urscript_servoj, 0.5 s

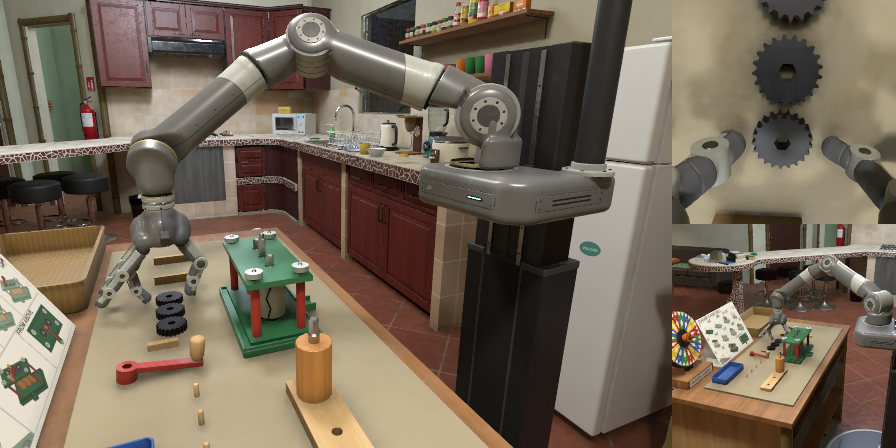R joints 42 64 33 75 -55 61 -11, 675 -248 42, 0 0 -100, 100 -9 0, 64, tips 0 -45 175, 30 119 162, 0 43 177, -30 118 162. Torso joints 852. Base. Camera 754 646 412, -46 -85 -26, -88 47 0
servoj([0.7249, 1.1199, 0.5740, 1.3084, -0.9569, 1.0596, -0.1932])
rq_move(147)
set_thumb([0.000, -0.045, 0.175])
set_index([0.030, 0.119, 0.162])
set_middle([0.000, 0.043, 0.177])
set_ring([-0.030, 0.118, 0.162])
set_torso([0.852])
set_base([0.000, 0.000, 0.0000])

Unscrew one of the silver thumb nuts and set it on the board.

servoj([0.7431, 1.0635, 0.6064, 1.3233, -0.9618, 1.1194, -0.2159])
rq_move(145)
set_thumb([0.000, -0.046, 0.176])
set_index([0.030, 0.125, 0.157])
set_middle([0.000, 0.044, 0.178])
set_ring([-0.030, 0.124, 0.158])
set_torso([0.853])
